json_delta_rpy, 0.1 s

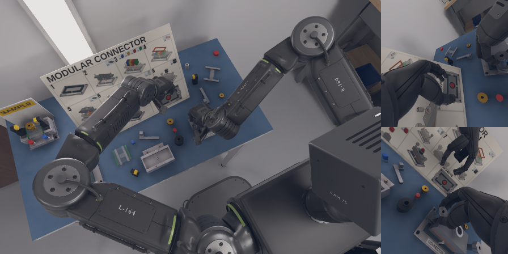R 405 60 938, 0 0 -100, 100 9 0, 16, tips 8 26 104, 21 54 105, 6 55 105, -8 36 47, -18 35 43. L 522 127 976, 0 0 -100, -53 85 0, 41, tips 13 -12 104, 20 -66 105, 6 -66 105, -8 -34 55, -18 -33 50. Base. Camera 151 245 1711, 30 -19 -94, -44 -90 4

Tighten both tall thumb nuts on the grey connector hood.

{"right": {"position": {"x": 0.2, "y": 0.3, "z": 0.5}, "rotation": {"roll": 0.0, "pitch": 0.0, "yaw": -3.9}, "grip": 0.01, "thumb": {"thumb_x": 1.0, "thumb_y": 0.3, "thumb_z": 0.3}}}
